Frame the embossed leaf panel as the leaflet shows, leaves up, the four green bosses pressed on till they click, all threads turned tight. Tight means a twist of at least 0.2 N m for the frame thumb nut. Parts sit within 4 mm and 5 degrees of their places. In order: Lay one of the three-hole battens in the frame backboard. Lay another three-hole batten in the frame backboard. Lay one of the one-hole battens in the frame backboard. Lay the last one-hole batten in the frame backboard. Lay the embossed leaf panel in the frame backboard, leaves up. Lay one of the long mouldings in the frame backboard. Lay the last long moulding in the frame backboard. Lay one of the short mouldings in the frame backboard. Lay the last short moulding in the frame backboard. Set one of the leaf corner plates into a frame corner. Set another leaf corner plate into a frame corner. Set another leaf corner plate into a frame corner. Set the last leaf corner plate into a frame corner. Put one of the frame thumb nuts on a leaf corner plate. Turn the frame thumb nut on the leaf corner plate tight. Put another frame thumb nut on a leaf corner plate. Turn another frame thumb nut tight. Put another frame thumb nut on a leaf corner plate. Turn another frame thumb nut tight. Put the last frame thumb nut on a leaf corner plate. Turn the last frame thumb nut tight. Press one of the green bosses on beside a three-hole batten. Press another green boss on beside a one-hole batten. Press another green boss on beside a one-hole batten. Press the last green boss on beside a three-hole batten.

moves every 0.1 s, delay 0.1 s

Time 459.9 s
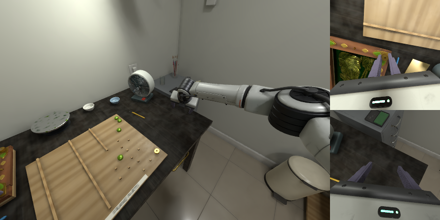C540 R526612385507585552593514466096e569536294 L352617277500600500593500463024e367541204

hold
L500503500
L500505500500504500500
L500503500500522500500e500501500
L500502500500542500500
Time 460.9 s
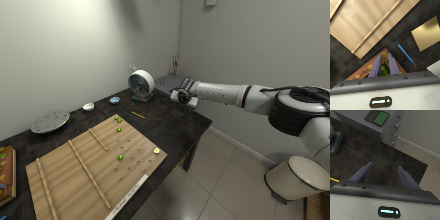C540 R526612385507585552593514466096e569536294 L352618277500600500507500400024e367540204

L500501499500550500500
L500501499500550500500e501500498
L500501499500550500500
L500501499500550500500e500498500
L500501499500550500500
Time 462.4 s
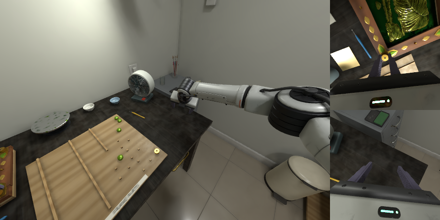C540 R526612385507585552593514466096e569537294 L351619277500600500469500595024e367538205

L500500500500550500500e500500501
L500500500500550500500
L500500500500550500500
L500500500500550500500e499499501
L500500500500550500500
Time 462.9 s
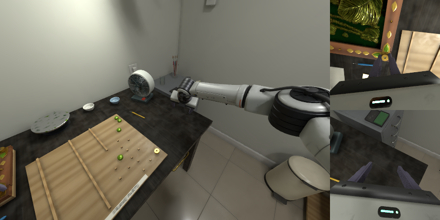C540 R526612385507585552593514466096e569536294 L351619277500600500560500580024e367537205

L500500500500547500500e500500499
L500500500500529500500
L500500500500510500500
hold
hold
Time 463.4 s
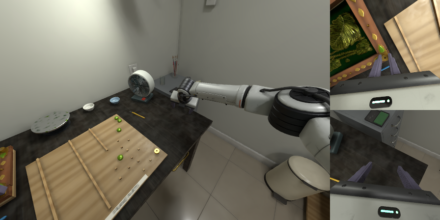C540 R526612385507585552593514466096e569537294 L351619277500600500589500545024e367537205

L500500500500500500510
L500500500500500500509
hold
hold
L500500500500496500500
L500500500500478500500
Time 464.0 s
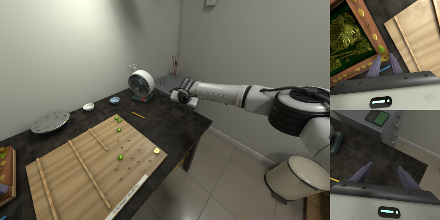C540 R526612385507585552593514466096e569536294 L351619277500600500588500547033e367537205

L500500500500459500500e499502499
L500500500500451500500
L500500499500449500500e500501499
L500500499500449500500
L500500499500449500500e499502499
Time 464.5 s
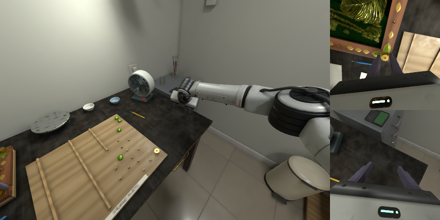C540 R526612385507585552593514466096e569536294 L351619277500600500518500598033e367537205

L500500500500449500500
L500500500500449500500e499502500
L500500499499449500500
Re501500500 L500500499499449500500e500503500
L500500500500449500500
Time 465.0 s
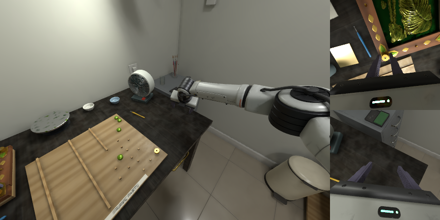C540 R526612385507585552593514466096e569537294 L351618277500600500428500570033e367538204

L500501500500449500500
L501501499500450500500e501503498
L501499500500450500500
L500499500500449500500
L500500501500449500500e500501500
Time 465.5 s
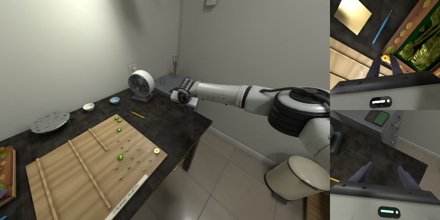C540 R526612385507585552593514466096e569537294 L351619277500600500402500479033e367539204

L501500500500449500500
L500500500500449500500e500504501
L500500500500449500500
L500501501500449499500
L500500501500449500500e500503500
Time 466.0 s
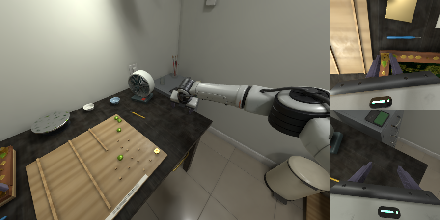C540 R526612385507585552593514466096e569537294 L352619277500600500463500407033e367539204

L500500500500449500500
L500500500500450500500e501504498
L500500500500450500500
L500500500500449500500
L500500500500449500500e500503500
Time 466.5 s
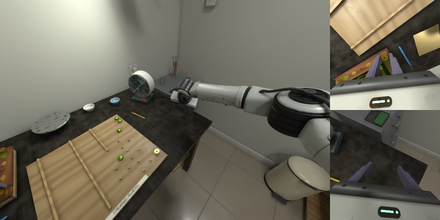C540 R526613385507585552593514466096e569537294 L352619277500600500557500418033e367541204

L500500501500449500500
L500500501501453500468
L499500500500471500500e501503498
L500500500500490500500
hold
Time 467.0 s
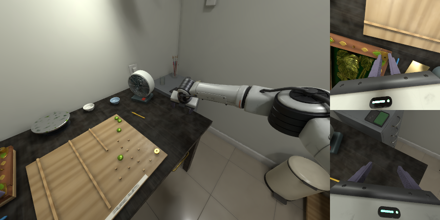C540 R526612385507585552593514466096e569537294 L351619277500600500595500470024e368543204

L500500500500504500500
L500500500500523500500
L500500500500542500500
L500500500500549500500e500498499
L501500500500551500500
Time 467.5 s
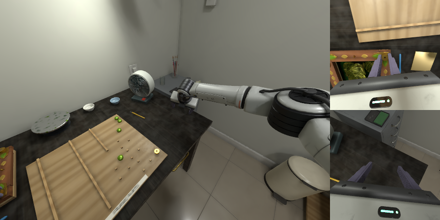C540 R526612385507585552593514466096e569537294 L351619277500600500567500426024e367541204

L501500500500551500500e500500500
L501500500500551500500
L501500500500551500500
L501500500500551500500e500499500
L501500500500551500500
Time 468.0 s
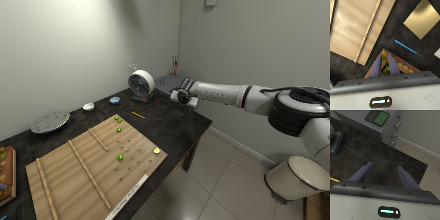C540 R526612385507585552593514466096e569537294 L351619277500600500485500401024e367540205

L501500500500551500500e500499500
L501500499500551500500
L501500499500551500500e501500498
L501500499500552500500
L501500499500551500500
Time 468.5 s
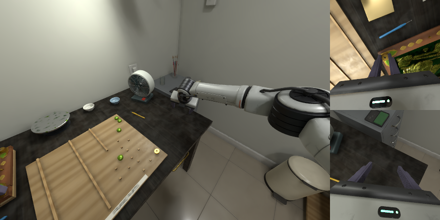C540 R526612385507585552593514466096e569537294 L352619277500600500405500468024e367540205

L500500499500551500500e500500500
L500500499500551500500
L500500499500551500500
L500500499500551500500e500499501
L500500499500551500500
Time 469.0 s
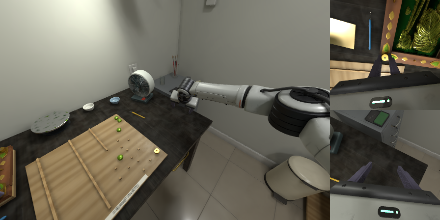C540 R526612385507585552593514466096e569537294 L352619277500600500421500561024e367538205

L500500499500551500500e501501500
L500500499500551500500
L500500499500551500500
L500500500500551500500e499499500
L500500500500551500500
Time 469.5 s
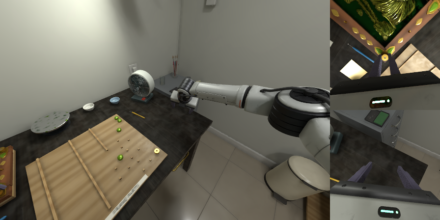C540 R526612385507585552593514466096e569537294 L352619277500600500507500600024e367537205

L500500500500551500500e499500500
L500500500500551500500
L500500500500551500500e499500500
L500500500500548500500
L500500500500530500500
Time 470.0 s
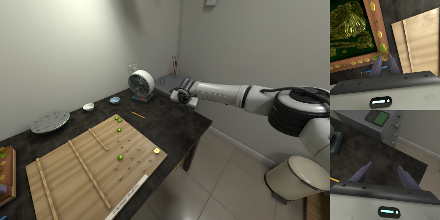C540 R526612385507585552593514466096e569537294 L352619277500600500581500558024e367537205

hold
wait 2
L500500500500500500510
L500500500500500500509
hold
hold
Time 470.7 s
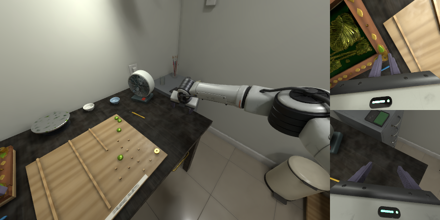C540 R526612385507585552593514466096e569537294 L352619277500600500590500543033e367537205

hold
hold
L500500500500488500500
L500500500500468500500e499503499
L500500500500454500500
L500500500500449500500
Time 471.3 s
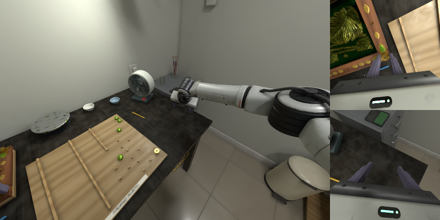C540 R526612385507585552593514466096e569537294 L352619277500600500578500563033e367537205

L500500500500449500500e499501500
L500500500500449500500
L500500500500449500500e499502499
L500500500500449500500
L500500500500449500500e499502500
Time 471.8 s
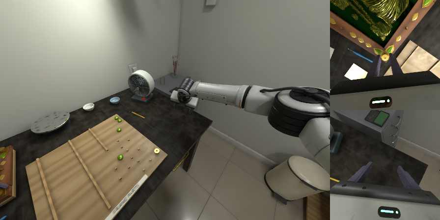C540 R526612385507585552593514466096e569537294 L352619277500600500481500598033e367537205

L500500500499450500500
Re501500500 L500500500499450500500e500503500
L500500500500449500500
L500500500500449500500e500501500
L500500499500449500500
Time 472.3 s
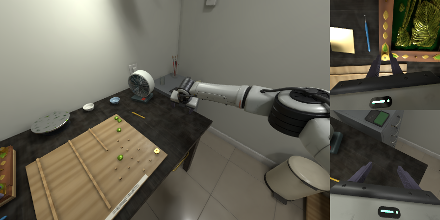C540 R526612385507585552593514466096e569537294 L352619277500600500408500539033e367538205

L500500500500449500500e500502501
L500500500500449500500
L500500500500449500500e500503501
L500500500500449500500
L500500500500449500500e500504501
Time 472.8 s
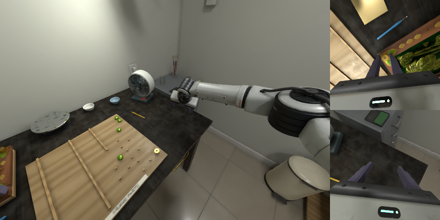C540 R526612385507585552593514466096e569537294 L352619277500600500416500445033e367539204

L500500500500450500500
L500500500500450500500
L500500500500449500500e500502500
L500500501501449500500
L500500500501449500500e501505499
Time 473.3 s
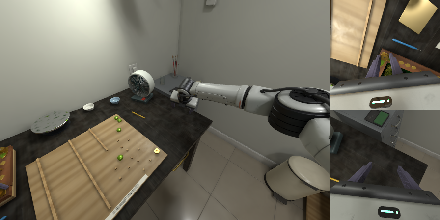C540 R526611385507585552593514466096e569537294 L351618277500600500499500400033e367540204

L500500499500449500500
L500500500500449500500
L500500500500449499500e500504501
L500500500500450500500
L500500500500461500468
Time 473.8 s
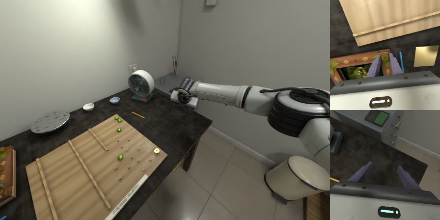C540 R526612385507585552593514466096e569537294 L351619277500600500583500444033e367542204

L501500501500482500500
hold
L500500500
L500500500500500500500
hold
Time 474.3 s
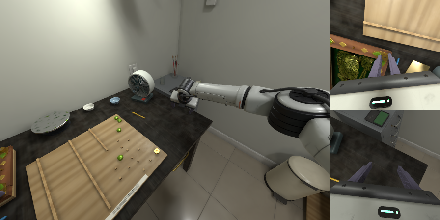C540 R526612385507585552593514466096e569537294 L351619277500600500594500467024e367542205

L500500500500512500500
L500500500500533500500e500501500
L500500500500546500500
L500500500500550500500
L500500500500551500500e500499500
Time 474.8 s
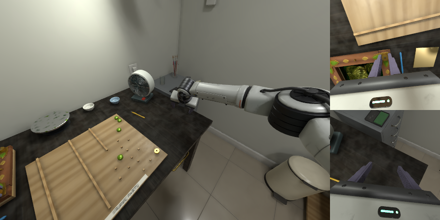C540 R526612385507585552593514466096e569537294 L351619277500600500557500418024e367540205

L500500500500551500500
L500500500500551500500
L500500500500552500500e500500501
L500500500500552500500
L500500500500551500500
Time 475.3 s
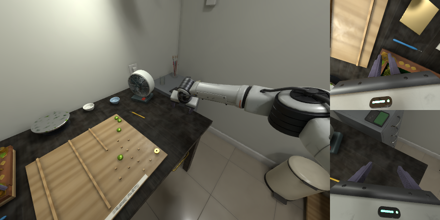C540 R526612385507585552593514466096e569537294 L352619277500600500463500407024e367540204

L500500500500551500500e500499500
L500500500500551500500
L500500500500551500500e500501501
L500500500500551500500
L500500500500551500500
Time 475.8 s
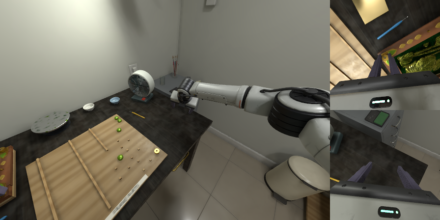C540 R526612385507585552593514466096e569537294 L351619277500600500402500480024e367539204

L500500500500551500500e500499500
L500500500500551500500
L500500500500551500500e500499500
L500500500500551500500
L500500500500551500500e500499500
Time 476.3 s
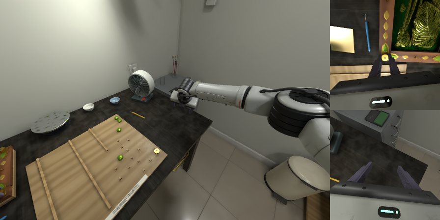C540 R526612385507585552593514466096e569537294 L351619277500600500429500570024e367538205

L500500500500551500500
L500500500500551500500e500499501
L500500500500551500500
L500500500500552500500e499499500
L500500500500552500500
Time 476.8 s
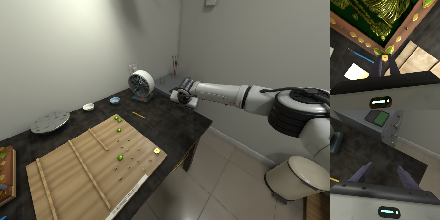C540 R526612385507585552593514466096e569537294 L351619277500600500520500598024e367537205

L500500500500551500500e500500498
L500500500500551500500
L500500500500551500500e500500499
L500500500500539500500
L500500500500518500500
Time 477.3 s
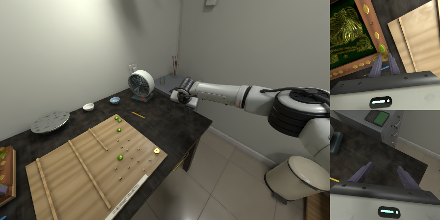C540 R526612385507585552593514466096e569537294 L351619277500600500590500544024e367537205

hold
hold
L500500500500500500510
L500500500500500500509
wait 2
L500500500500496500500
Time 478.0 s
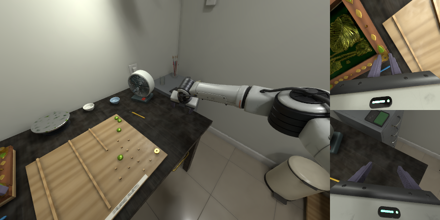C540 R526612385507585552593514466096e569537294 L351619277500600500591500541034e367537205

L500500500500478500500
L500500500500459500500e500502497
L500500500500451500500
L500500500500450500500e500501499
L500500500500449500500
